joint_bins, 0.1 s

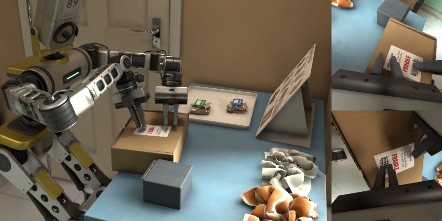R joints 98 33 -79 116 -97 98 -17, 422 -86 105, 34 0 -94, 93 15 34, 9. L joints 84 24 -71 90 -90 62 -7, 516 -51 111, 23 -67 -71, -94 -33 1, 20. Torso joints 229. Base. Camera 930 -1190 717, -32 85 -42, 93 36 1

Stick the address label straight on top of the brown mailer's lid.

127 126 128 121 134 130 124 22 126 136 130 134 130 129 125 46 128 128 128 128
